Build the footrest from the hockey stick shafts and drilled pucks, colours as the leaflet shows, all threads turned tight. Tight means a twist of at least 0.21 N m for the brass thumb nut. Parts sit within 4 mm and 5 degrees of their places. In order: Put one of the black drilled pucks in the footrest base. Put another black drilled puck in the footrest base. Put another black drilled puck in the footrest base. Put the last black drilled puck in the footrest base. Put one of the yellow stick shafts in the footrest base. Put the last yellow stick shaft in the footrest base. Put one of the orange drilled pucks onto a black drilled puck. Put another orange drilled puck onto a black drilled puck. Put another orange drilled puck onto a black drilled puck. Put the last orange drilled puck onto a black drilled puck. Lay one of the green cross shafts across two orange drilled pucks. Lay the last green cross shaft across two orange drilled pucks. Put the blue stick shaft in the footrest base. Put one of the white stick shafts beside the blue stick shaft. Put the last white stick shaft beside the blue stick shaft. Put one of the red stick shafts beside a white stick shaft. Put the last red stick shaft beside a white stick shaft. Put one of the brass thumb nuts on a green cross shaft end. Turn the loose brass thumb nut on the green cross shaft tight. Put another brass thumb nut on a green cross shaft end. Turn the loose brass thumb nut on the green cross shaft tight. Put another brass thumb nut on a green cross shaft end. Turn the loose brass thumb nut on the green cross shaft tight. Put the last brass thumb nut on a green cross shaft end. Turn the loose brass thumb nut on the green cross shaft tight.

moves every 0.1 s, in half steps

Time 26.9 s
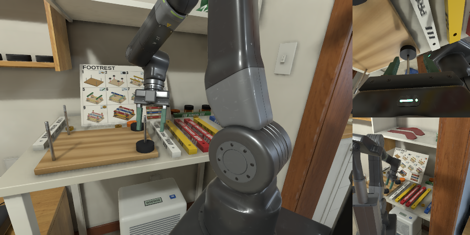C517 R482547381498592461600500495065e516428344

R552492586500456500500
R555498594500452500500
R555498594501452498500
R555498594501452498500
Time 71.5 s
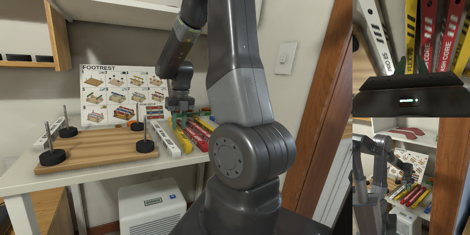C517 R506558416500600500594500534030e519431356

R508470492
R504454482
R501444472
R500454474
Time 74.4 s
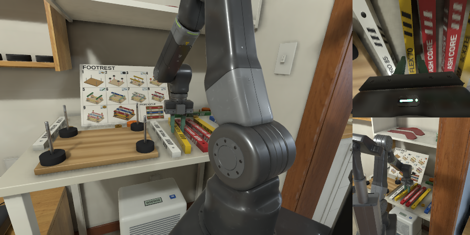C517 R504562415500600500598500522029e517432358

hold
hold
R499498497500500500470
hold
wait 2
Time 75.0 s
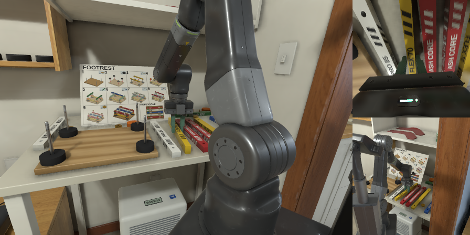C517 R504562415500600500598500522019e517432357

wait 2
R500498500
R500494500
R501494498499498506500
R499494497496496518500
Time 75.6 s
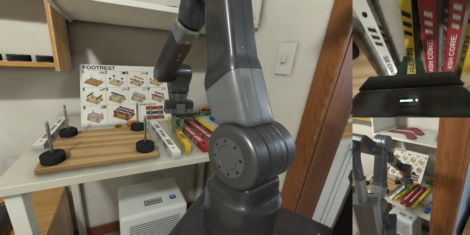C517 R504561415498600499597502522019e518431357

R496496498494494528500
R494496498492492534500
R495496496491492535500
R495496496491492535500
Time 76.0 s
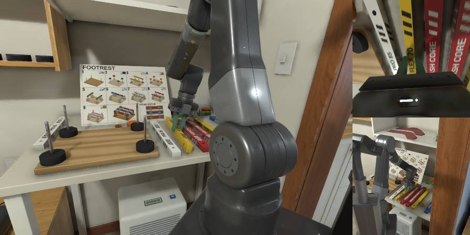C517 R503561414475597493593526527019e523432360

R495496496489492535500
R494498498489490535500
R494498498489492536500
R494498498489496536500
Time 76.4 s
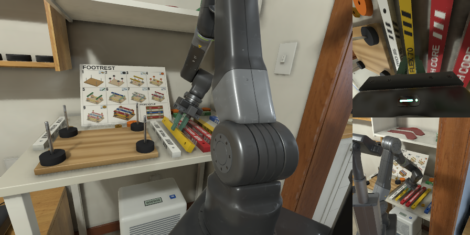C517 R502561414451585483580552529019e528435369

R495500496487500536500
R495502496487500536500
R497502497491500526500
hold
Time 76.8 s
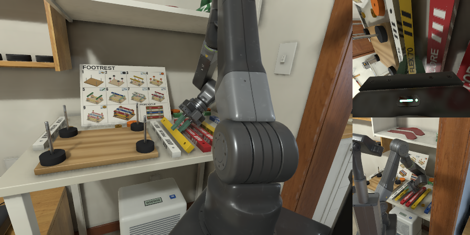C517 R501561414432569475565572523019e533440380

R499500497499500502500
hold
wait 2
R501500498500500500510
R501500498500500500506
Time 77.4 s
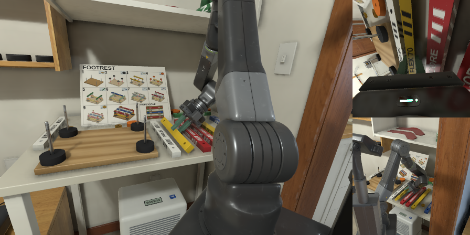C517 R501561414431568475564573523019e533441380

hold
hold
R499498497
R505492498
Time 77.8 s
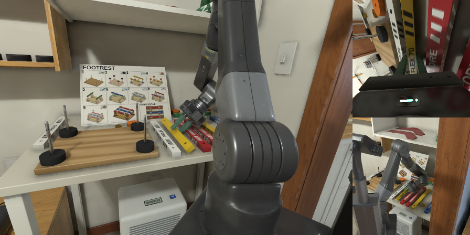C517 R501561414431568475564573523025e533441380

R513486501
R518482504
R516482503
R514482502503500493500
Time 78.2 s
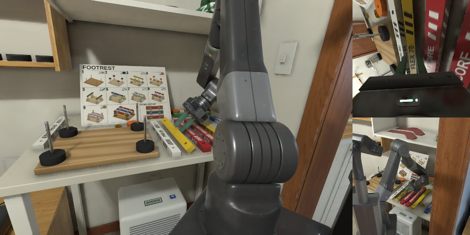C517 R504558415431568475564573523025e535439378

R511480500506500485500
R502484494508500477500
R500488491509500469500
R497488492511500465500
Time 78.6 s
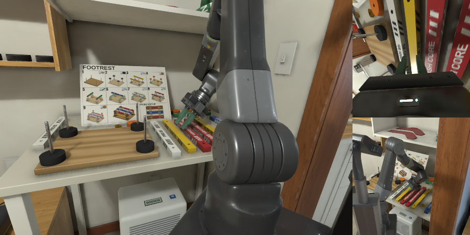C517 R506555414444580479575560527025e532434368

R497486492513500464500
R498488490513500464500
R497486492513500466500
R497486492513500466500
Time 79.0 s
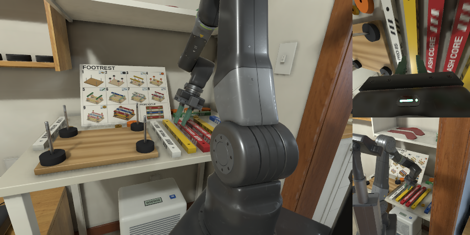C517 R505552413467594488588535531025e527430355

R497486492513500466500
R498484490511500465500
R499484493512500468500
R501488494509500474500
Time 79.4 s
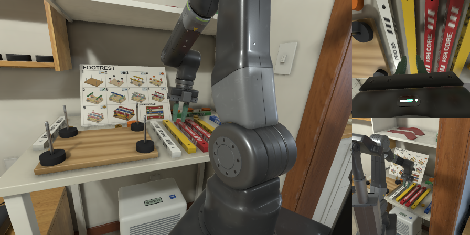C517 R505549411492600497594509534025e525428346

R500492496505500483500
R499496497504500491500
hold
hold
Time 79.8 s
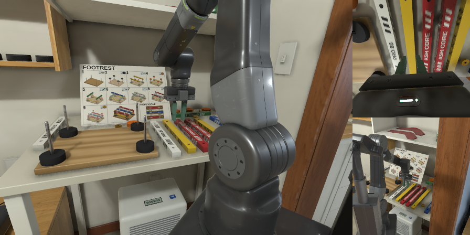C517 R505548411500600500594500534025e524427345

hold
hold
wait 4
R501510498500500500521
R499520497
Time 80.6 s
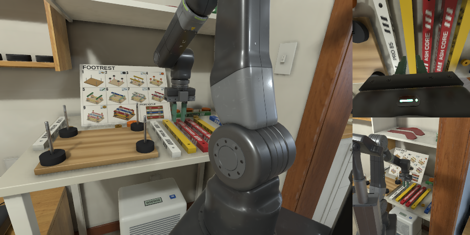C517 R505549411500600500594500534026e524427345

R498526499
R498526499
R500526500
R501526498
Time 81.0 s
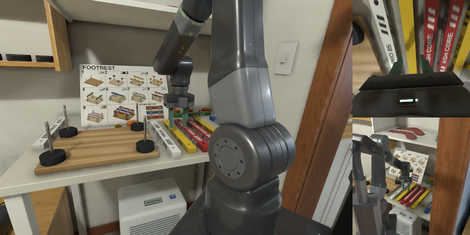C517 R504555411500600500594500534046e521429349

R501526498
R498526499
R498526499
R501526498
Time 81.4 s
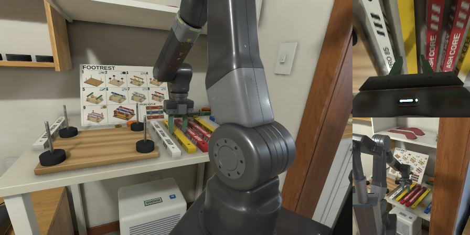C517 R504561411500600500594500534046e518430354

R501524498
R501520498
R501512498
hold
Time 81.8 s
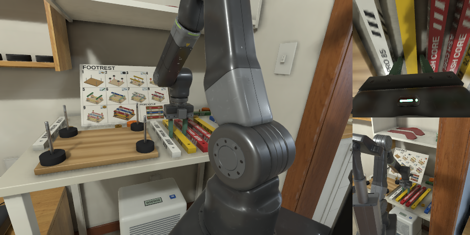C517 R504565411500600500594500534046e516432357

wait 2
R500498500500500500460
R500498500500500500460
R499500497500500500460
hold
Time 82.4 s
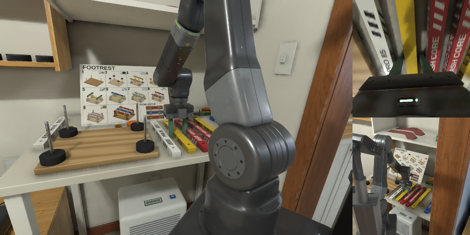C517 R504565411500600500594500534046e516432357

hold
R501498498500500500468
hold
hold
R500488500
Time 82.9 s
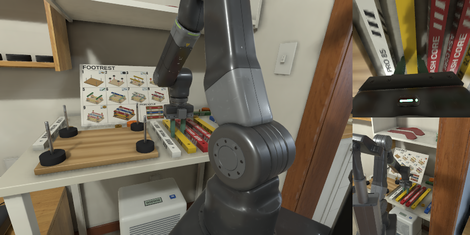C517 R504565411500600500594500534029e516432357

R500468500
R496442494500496500500
R489416486500488500500
R475406476500478500500
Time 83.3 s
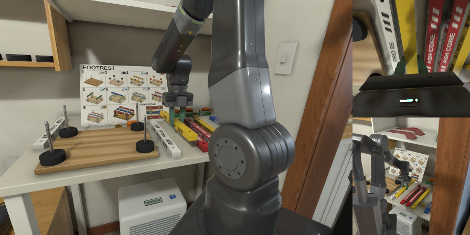C517 R502550409500600500592500540029e521428348

R462406466500468500500
R454410460500462500500
R451412457499460502500
R445426452499452502500
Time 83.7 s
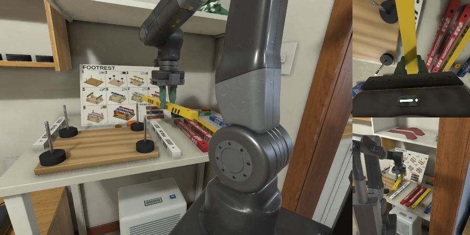C517 R492531400500600500576500565029e529425332

R433446443500442500500
R423470436500436500500
R419490430497432501500
R417502429497430501500
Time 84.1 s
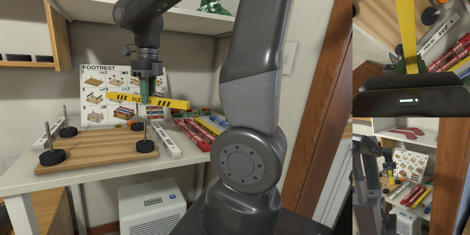C517 R476525386500600500536500593029e533425326

R416508428499428502500
R416510428499428502500
R417510429500430500500
R429512438500440500500
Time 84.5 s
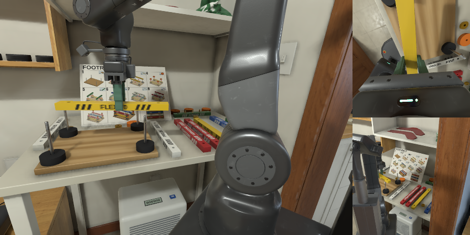C517 R458527370501600501484499599029e528425327

R446510455497454501500
R468506473497472501500
R488502488
hold
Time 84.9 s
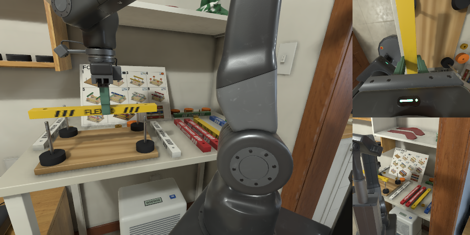C517 R452529365500600500468500595029e524425327

R500500500
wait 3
R502500501
hold
hold
R502498501
hold
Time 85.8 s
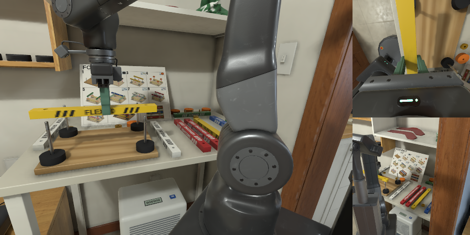C517 R452529365500600500468500595029e524425327

hold
R498504499
R494508498499498502500
R497512497
R501514498
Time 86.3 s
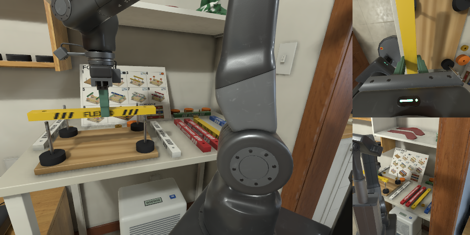C517 R452531365500600499467500594029e522425328

R500518500
R500520500
R503512499
hold
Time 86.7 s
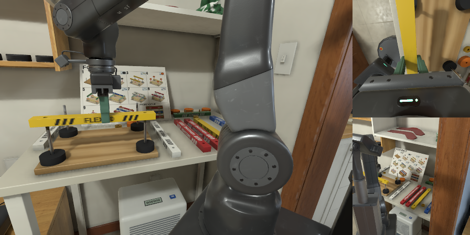C517 R452534365500600499467500594029e520426328

hold
hold
R500518500
R500538500
R500556500
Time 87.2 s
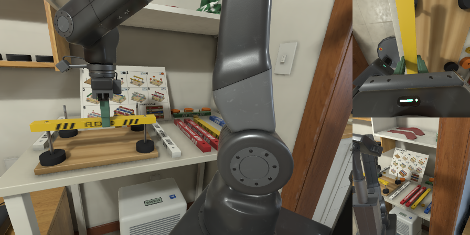C517 R452539365500600499467500594029e518426329

R502566501
R500564500
R501554498
R503536499
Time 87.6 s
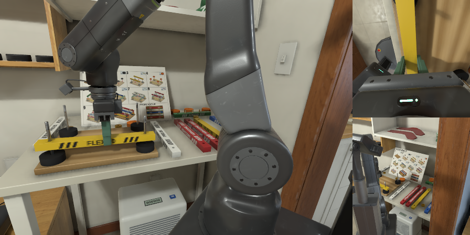C517 R451553365500600499467500594029e508429332

R502520501
R502508501
hold
hold
R502498501500500500500
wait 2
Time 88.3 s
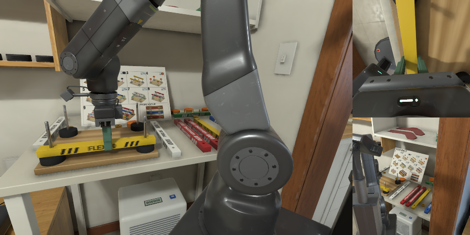C517 R452555365500600500467500594029e506429332

hold
R501500498500500500517
hold
hold
hold
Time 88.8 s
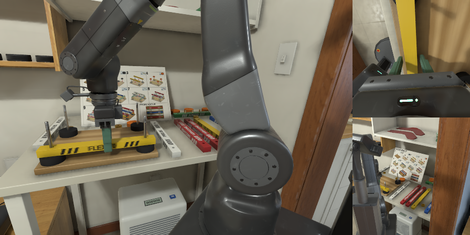C517 R452555365500600500467500594046e506429332

hold
hold
R502486501
R502456501
R513434506500506500500
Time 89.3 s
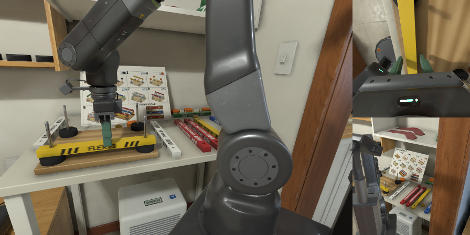C517 R452549365500600500468500595046e509428331

R541428522500522500500
R566430539500536500500
R576434546500542500500
R578440547500544500500
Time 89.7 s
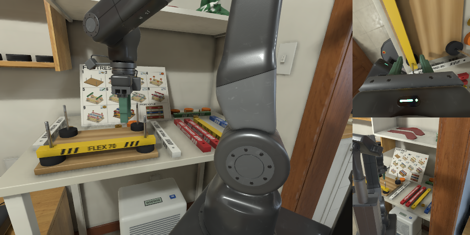C517 R466534374499600500494500600046e526425328

R583450549500546500500
R588468554501546498500
R593492556501544498500
R594508559501544498500
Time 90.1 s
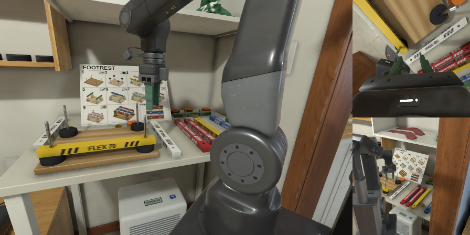C517 R485529386499600500528501596046e536425324

R594514559501544498500
R593516558501544498500
R595518557501544498500
R595518557501544498500
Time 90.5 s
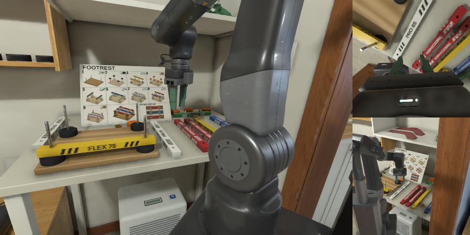C517 R505532399499600499558501582046e535425325

R594518559501544498500
R594518559502544496500
R594516559502544496500
R594516559501542498500
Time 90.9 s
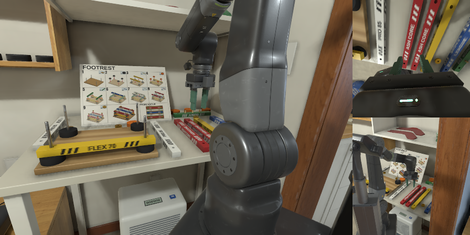C517 R526536412499600500581501558046e533425334

R595518557501542498500
R587516551501540498500
R566512539501530498500
R541508526501520498500
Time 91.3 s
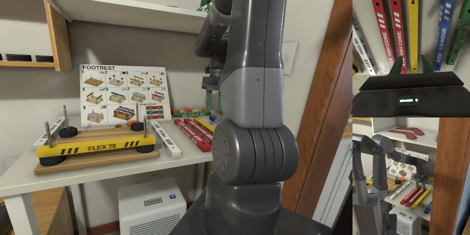C517 R542538422499600500593501536046e534427345

R519504512501510498500
R507500503501504498500
R501500498
hold
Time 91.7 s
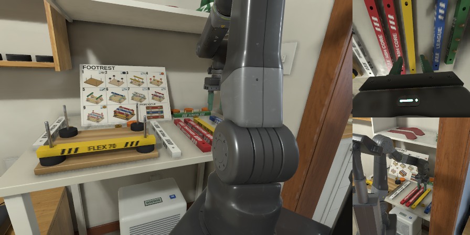C517 R544539423500600500595500532046e534427348

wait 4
R499498497
hold
hold
R498526499
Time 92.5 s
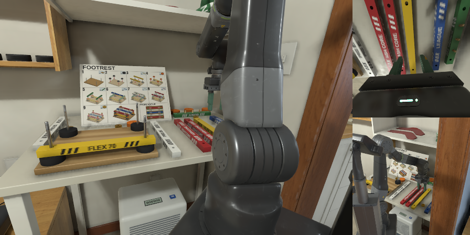C517 R544539423500600500595500533046e534427347

R496554498
R498572499
R499578497
R499576497
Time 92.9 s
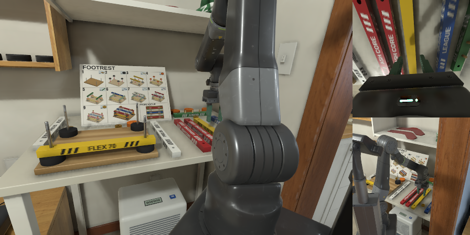C517 R543554423500600500595500533046e533430358

R499564497
R499546497
R499528497
R499512497
